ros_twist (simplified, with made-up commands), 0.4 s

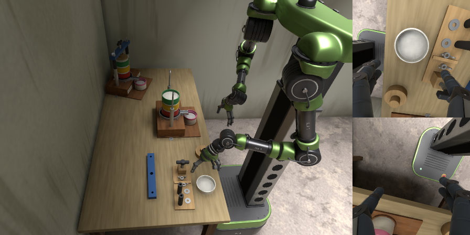R 120 -250 75, 0 0 -100, -38 93 0, 115, tips 0 -67 145, 12 65 147, -12 65 147. L 328 168 106, 0 -1 -100, 99 10 0, 124, tips 0 71 145, 12 -70 147, -12 -70 146. Base. Camera 612 874 1135, -11 -73 -68, -99 10 6

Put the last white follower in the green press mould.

right_twist: {linear: {x: 0.000, y: 0.000, z: 0.000}, angular: {x: 0.00, y: 0.00, z: 0.00}}
right_gripper: {position: 0.115}
right_thumb: {thumb_x: 0.000, thumb_y: 0.000, thumb_z: 0.000}
right_index: {index_x: 0.000, index_y: 0.000, index_z: 0.000}
right_middle: {middle_x: 0.000, middle_y: 0.000, middle_z: 0.000}
left_twist: {linear: {x: -0.002, y: 0.050, z: -0.036}, angular: {x: 0.01, y: 0.00, z: 0.09}}
left_gripper: {position: 0.124}
left_thumb: {thumb_x: 0.000, thumb_y: 0.000, thumb_z: 0.000}
left_index: {index_x: 0.000, index_y: 0.000, index_z: 0.000}
left_middle: {middle_x: 0.000, middle_y: 0.000, middle_z: 0.000}
cmd_vel: {linear: {x: 0.000, y: 0.000}, angular: {z: 0.000}}
